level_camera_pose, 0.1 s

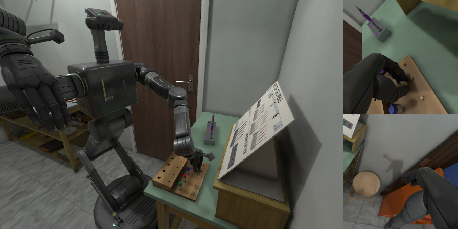R -278 153 339, 0 100 0, 80 0 -61, 96, tips 15 -12 123, 21 106 124, 4 106 125, -13 107 122, -28 104 102. L 108 561 594, 2 100 2, -50 3 -87, 9, tips 15 -34 125, 23 -58 126, 7 -58 126, -10 -40 66, -21 -39 60. Base. Camera 589, -1 42 91, 100 2 0
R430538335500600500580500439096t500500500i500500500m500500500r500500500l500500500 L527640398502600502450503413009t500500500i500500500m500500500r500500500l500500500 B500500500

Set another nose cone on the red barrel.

R431538335 L527641399502600503450503413000t500494500i500506500m500506500
